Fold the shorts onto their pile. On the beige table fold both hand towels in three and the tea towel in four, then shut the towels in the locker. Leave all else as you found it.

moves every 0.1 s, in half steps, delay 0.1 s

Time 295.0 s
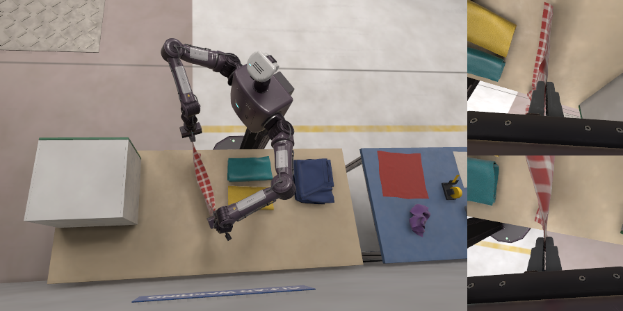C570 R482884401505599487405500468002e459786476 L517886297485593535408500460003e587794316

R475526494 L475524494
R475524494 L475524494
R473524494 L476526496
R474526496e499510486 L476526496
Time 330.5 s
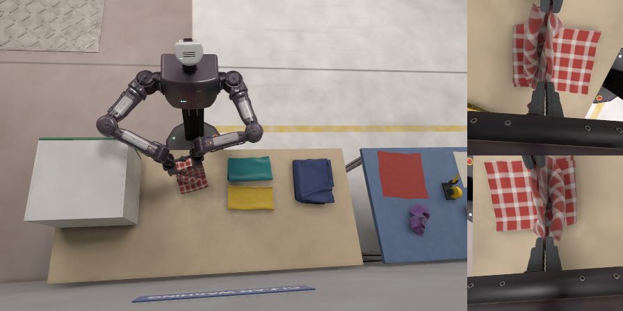C570 R458922367517598496529491405002e382833395 L485922375488598487470509595002e564838397

hold
hold
hold
hold
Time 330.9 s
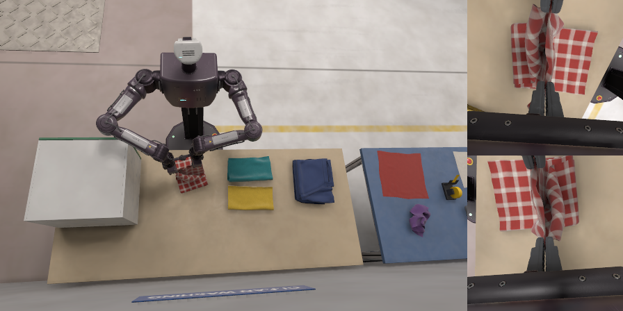C570 R458923367517598497529492405002e381833398 L485923376487598488470508595002e563838400

hold
hold
hold
R502500500
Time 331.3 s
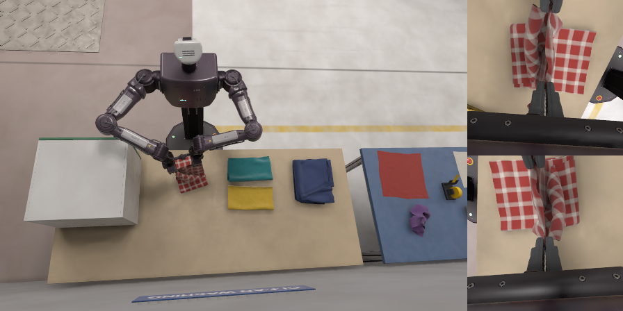C570 R458922368517598496529491405002e381833398 L484922377487598487470509595002e563838400

hold
hold
hold
hold
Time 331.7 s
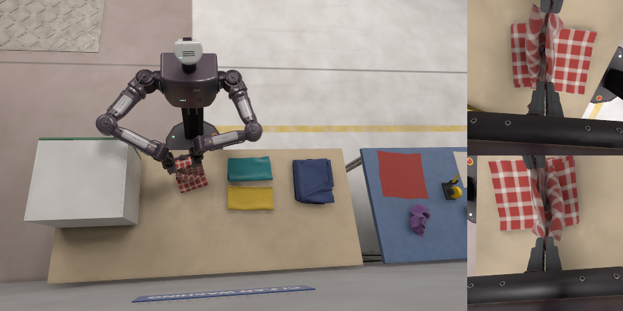C570 R458923368517598497529492405002e381833398 L484923376487598487470508595002e563838400

hold
hold
hold
hold
R498498502 L498498502 B500501500
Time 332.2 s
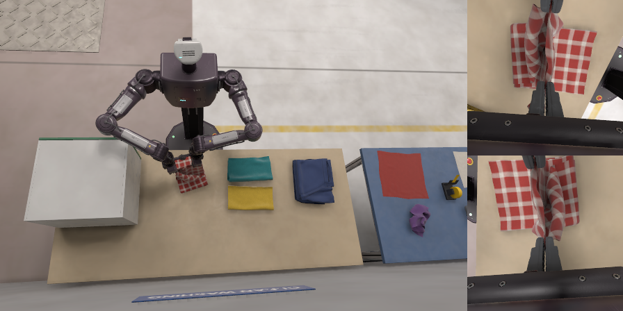C570 R458923368517598497529492405002e381833398 L484923377487598487470508595002e563838400

R496498500 L496498500 B499502499
R494498499 L494498499 B498504499
R490498497 L490498499 B498507499
R487498495 L488498497 B497509499
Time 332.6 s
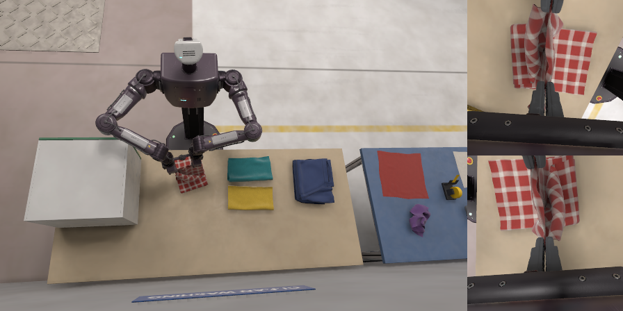C570 R457923368517598497529492405002e381833399 L484923376487598487470508595002e563838400

R487498493 L487498493 B497510498
R483498494500498500500 L483498494500498500500 B496511498
R479498492 L479500494 B496512498
R477498492 L477500492 B496513497
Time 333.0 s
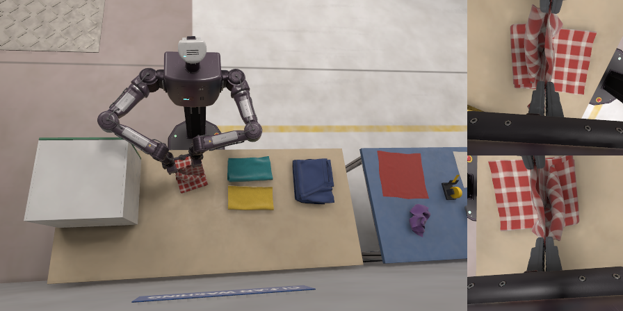C570 R458922368518598497529492405002e383833403 L484922376488598488470508595002e563838400

R477498490 L477498492498498500500 B495514497
R477500490 L477498492 B495515497
R477498490498498500500 L479498492 B495515498
R477498490 L477498490 B495515497
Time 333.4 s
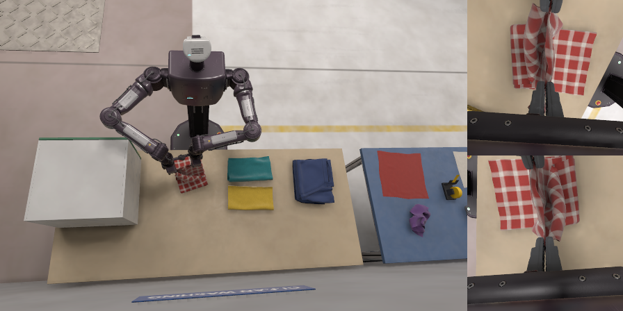C570 R457923368518598497529492405002e385833408 L483923377488598487470509595002e562839400

R477498490 L477498490 B495515497
R477498490 L477498492500498500500 B495514497
R479498490500498502500 L477498492 B496513498
R481498492 L479500494 B496513498
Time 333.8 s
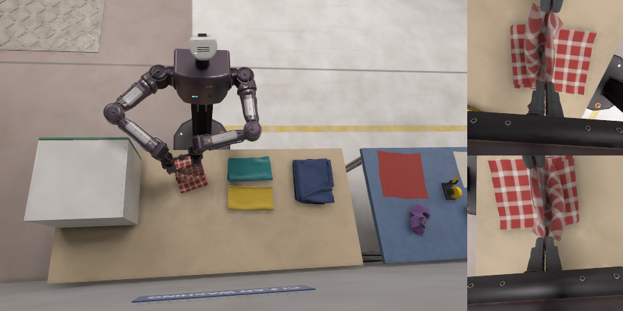C570 R457922368518598496529491405002e388832414 L483922377488598487470509595002e562839401

R483498492 L483500494 B496512498
R485498495 L487498495 B497510498
R488498497 L490498497 B497508498
R490498497 L490498497498498500500 B498506499
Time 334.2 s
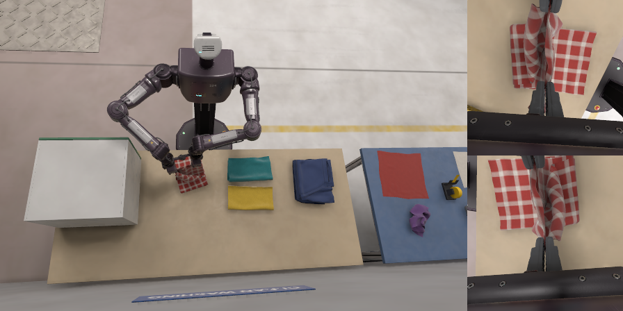C570 R457922368517598496529492405002e392832417 L484923377488598487471509595002e562839402

R492498499 L492498499 B498505499
R496498498500498500500 L496498500
hold
hold
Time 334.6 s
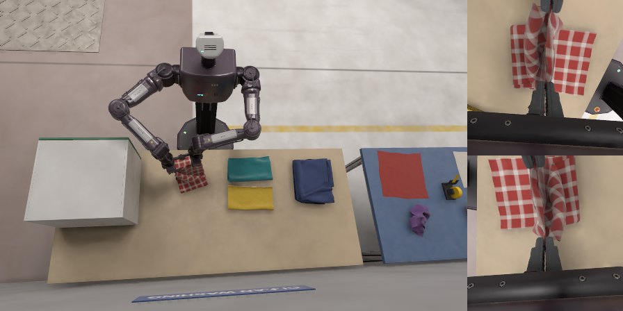C570 R457923368517598497529492405002e393832419 L483923377488598487470509595002e562839402

hold
hold
hold
hold
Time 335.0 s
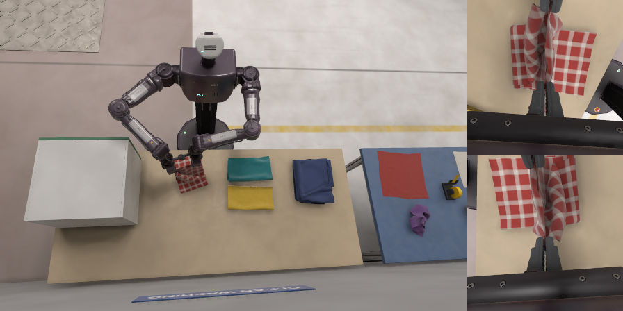C570 R457923368517598497530492405002e394832418 L483923377488598487470509595002e562839402

R511486493498500500500 L511488493498500500500
R519476484 L521476484
R522472482496500498500 L524472480498500498500e514472499
R522474482 L522472482496500498500e506460497
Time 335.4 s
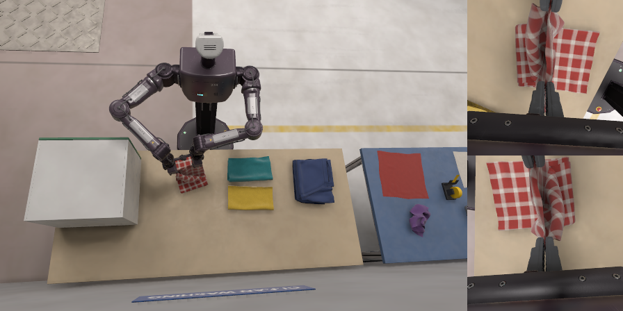C570 R459919365517598496530491405002e395831417 L486919374488598486470510595002e564838402

R520474482496500498500 L520472482e510466499
R518472480 L520474482
R518472480496500500500 L520474480498502498500
R520474480496500500500 L520474480496502498500
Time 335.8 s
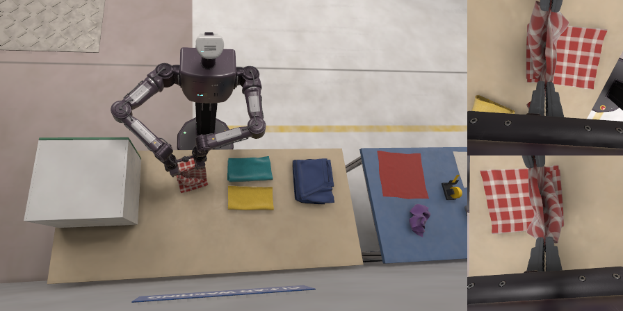C570 R463914361518598493529488405002e397830415 L490914370489598484471512595002e566831402

R518474480496500498500 L518474480
R516472480 L516472480496500500500e506476501
R514470477496500498500 L514470477e500462502
R512468475 L512468475498500498500
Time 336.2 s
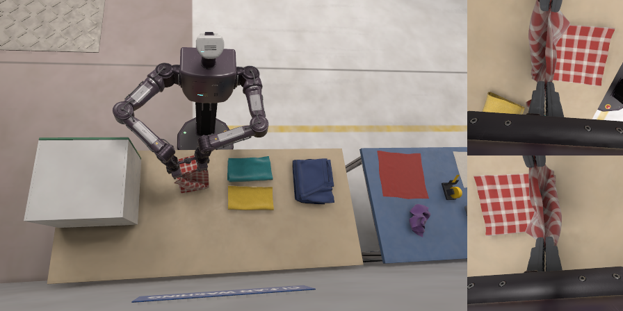C570 R467908355519598491529485406002e400827413 L493908365489598482471515595002e569827402

R508470475 L510470475498500498500
R508472473498500500500 L508472473496500498500e492474503
R509478471496500500500 L510480473e488470503
R510486473 L510486473e486480501
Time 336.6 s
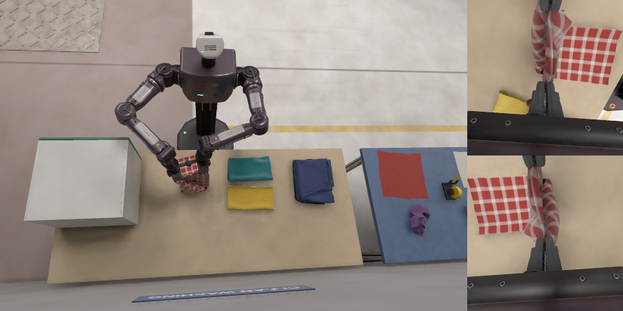C570 R468902349520597489529484406002e404825410 L495902358490597480471517594002e568820403

R510496475496500498500 L510496473496500500500
R510504475 L510504473
R510514475496500500500 L512514475496498498500
R510522475496500500500 L512520475496500498500
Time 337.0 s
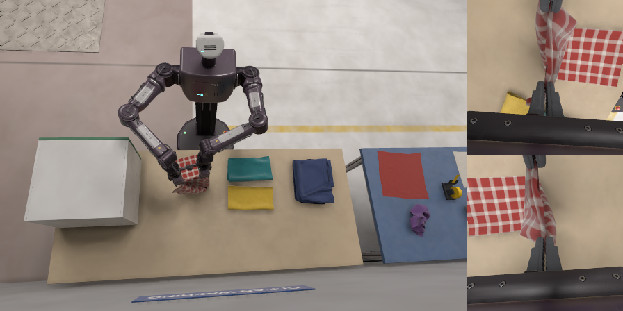C570 R470902343521597487529482406002e408824408 L497902352490597478471518594002e567818403

R510530475496500498500 L512530475
R510530477496502498500 L510532477496500500500
R507520487 L507520487
R504504498498500500500
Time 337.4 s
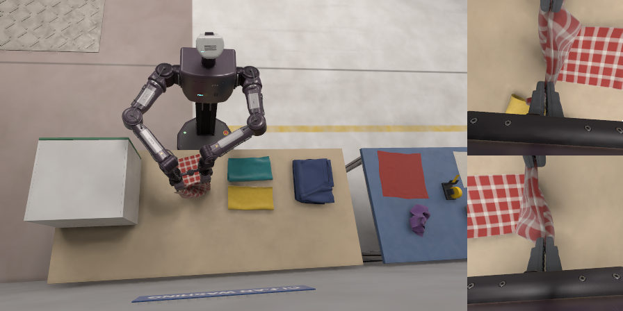C570 R472909337521597485528480406002e412827405 L499909346491597476471521594002e565821402

L502498504
hold
hold
hold
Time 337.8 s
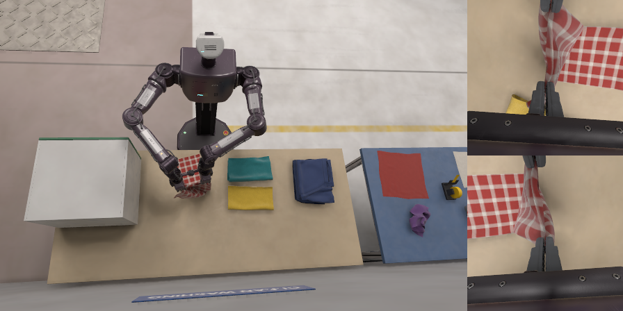C570 R472909337521597485529479407002e412828405 L499909346491596475471521593002e565822402

R502500500
R502500500 L504500502
hold
hold
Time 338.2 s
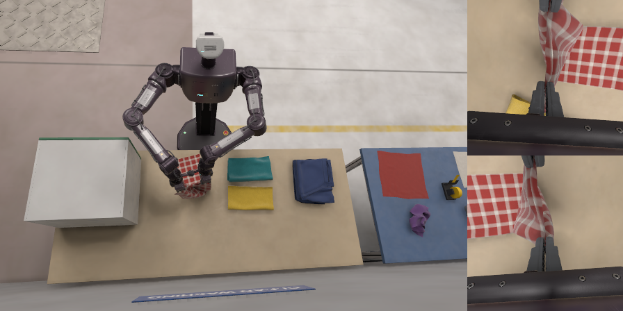C570 R472909336521597485529479407002e413828405 L499909345491597475471521593002e565822402

hold
hold
hold
R502498502
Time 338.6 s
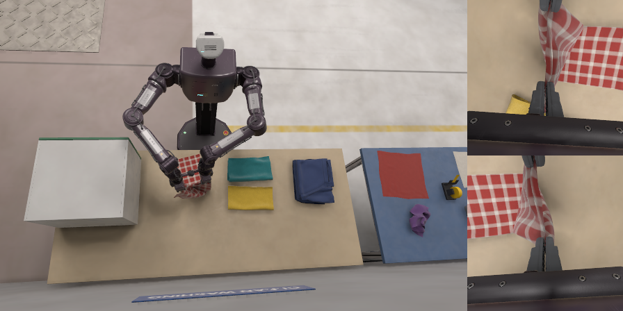C570 R472909337521597485529479407002e413828405 L499909346491596475471521593002e565822402

hold
hold
hold
hold
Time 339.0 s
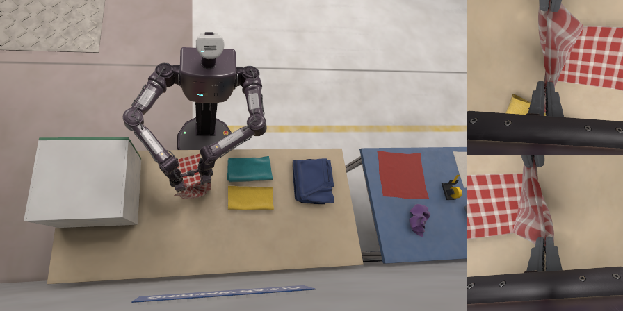C570 R472909336521597485529479407002e413828405 L499909346491596475471521593002e565822402

hold
hold
hold
R497508514498500500500 L497510512498500498500
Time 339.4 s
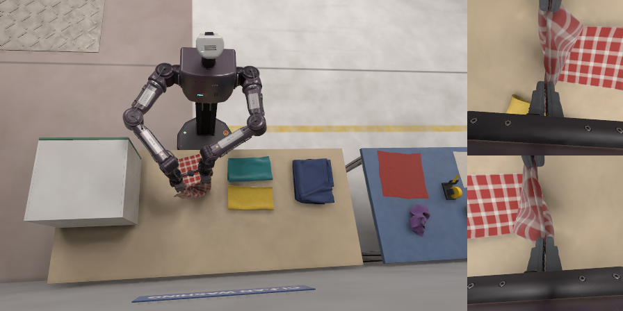C570 R472909336521597485529479407002e413828405 L499909346491596475471521593002e565822402

R492520525496500498500 L492522523496500498500
R489526529496500498500 L489526529496500498500
R487526529496500498500 L490524527496500498500
R491524529496500498500 L492526527496500498500
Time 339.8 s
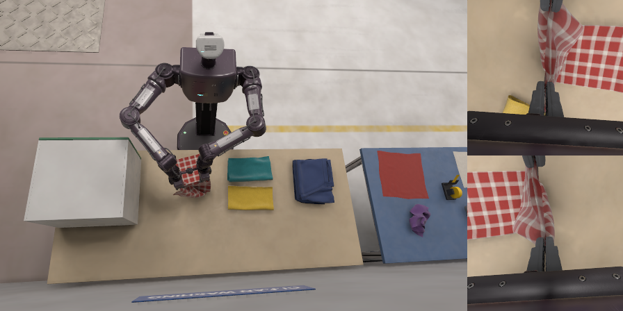C570 R470914341522596482528476407002e408830407 L497914350492596473471524593002e565824402

R491526529496500498500 L492526527496500500500
R491524529496500498500e481508512 L493524529496500500500
R491524529496500498500 L495524529496500498500
R491524529494500499500 L493526529494500499500e486510497
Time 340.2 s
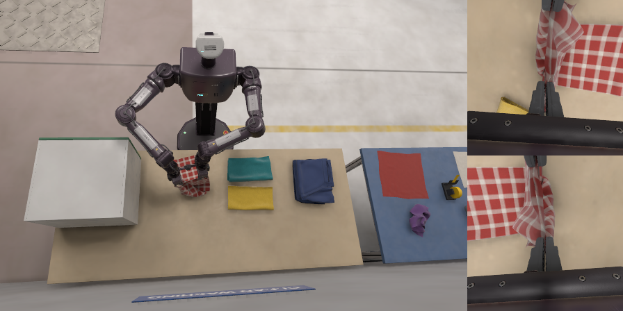C570 R468920347523595480528473408002e402832411 L495920355493595470472526592002e564827402

R491526529 L491524529
R491524529496500500500 L493524529496500498500
R493524529496500498500 L493524529496500498500
R493524529494500499500 L493526529494500499500
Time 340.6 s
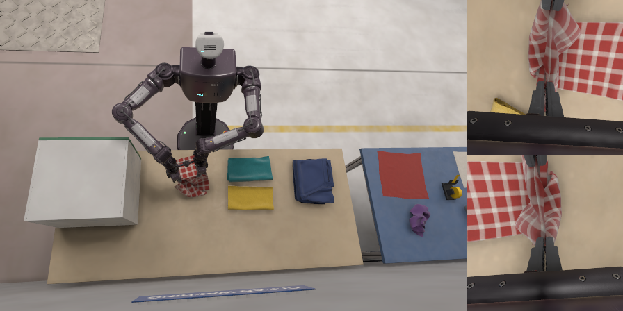C570 R465925352524594476528470409002e397835415 L492926361494594467472530591002e563829402

R493524529494500499500 L493524529494500499500
R493526531494500499500 L495524529494500499500
R493524529494500499500 L495524529494500499500
R493524531494500499500 L493526531494500499500
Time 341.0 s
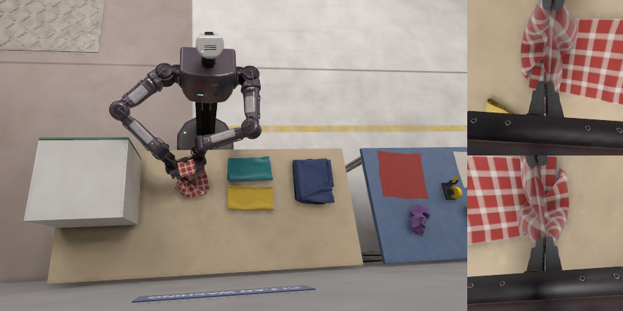C570 R463931358525593472528466410002e392838420 L491931367495593463472534590002e560833402

R493524531494500499500 L493526531494500499500
R493526531494500499500 L495524531494500499500
R495524529494500499500 L495524531494500499500
R495524531494500499500 L495524531496500498500e480514502
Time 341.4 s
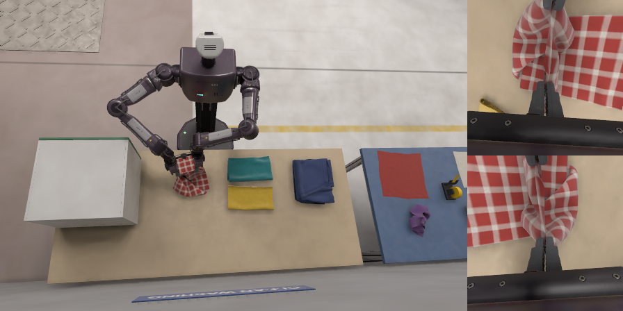C570 R461937365526591468527462412002e388840425 L489937373496591459473538588002e557837402

R495524531494500499500 L495524531494500499500e476512502
R493522531494500499500 L493522531494500499500
R493522531494500499500 L493522531494500499500
R493522531494500497500 L495522531494500499500
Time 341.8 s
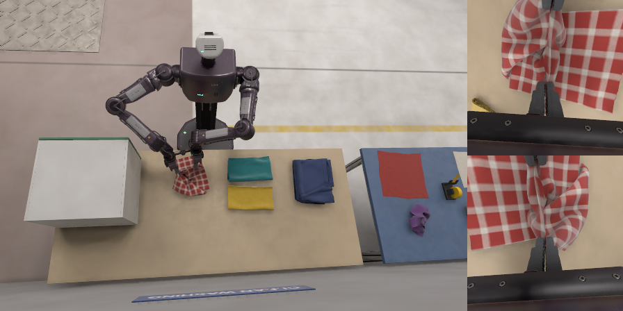C570 R459943371527590465526458413002e385843430 L487943379497589455473542587002e552840402

R493522533494500497500e493502515 L495522533494500499500
R493520533494500499500e491500515 L493520533494500499500
R493518531494500499500e492508519 L493520533494500499500
R493520535494500499500 L493520533494500497500
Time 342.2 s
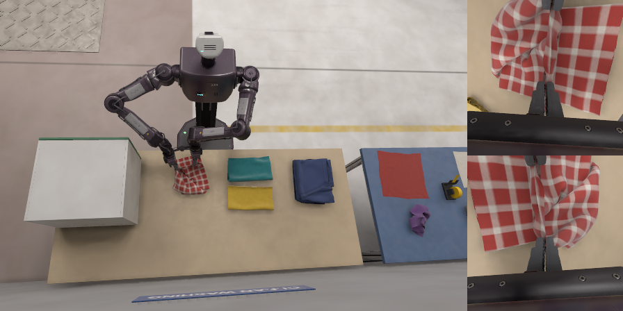C570 R457948377528587461526454415002e382843435 L485948386498587452474546585002e548845404

R491520533494500499500 L493520533494500499500e483534512
R493520533494500499500 L491518533494500499500e493546515
R493518533494500499500 L493518533494500499500e496550516
R493518533494500499500 L495520533494500499500e494548519
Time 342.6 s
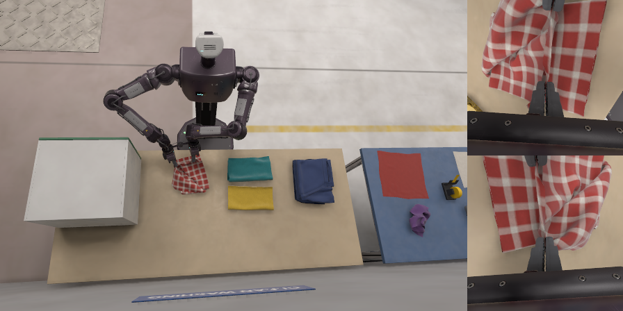C570 R455952384529585457525450417002e380845439 L482952393500585448475550583002e544852406

R493516533494500499500 L493518533494500499500e488538517
R496510520 L496508522
R499502508 L499502508
hold
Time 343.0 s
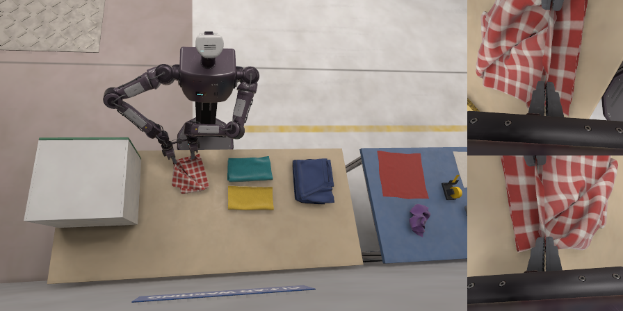C570 R454955389530584454525447419002e379847443 L481955398500584445475553581002e542860410

hold
hold
hold
hold
R500492502e502494498 L502492504e500492500
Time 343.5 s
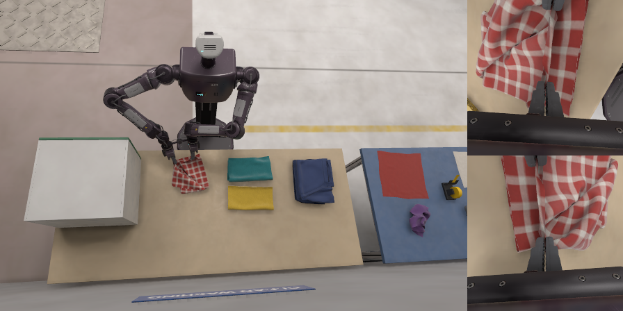C570 R454955389530584454525447419002e379847443 L481956397500584445475553581002e542860410

R502478502e502480498 L502478502e500478500
R502462502e502464498 L502462502e500464500
R502452502e500456500 L502450502e500456500
R502446502e498452502 L502446504e500452498
